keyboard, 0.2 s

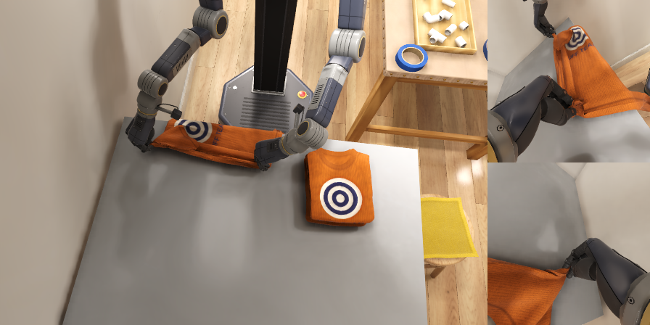R -327 1080 513, 0 100 1, -56 0 -83, 0, tips 14 73 108, 20 46 121, 5 36 119, -13 47 122, -27 49 110. L 60 1081 467, 0 100 0, 100 0 -3, 1, tips 15 -34 124, 21 -50 126, 3 -50 126, -11 -43 120, -27 -49 109. Base. Camera 1890, -1 92 39, 100 1 0

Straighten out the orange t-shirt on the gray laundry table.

R> r1 w1 L> w1 x1 B 11 0 0.0
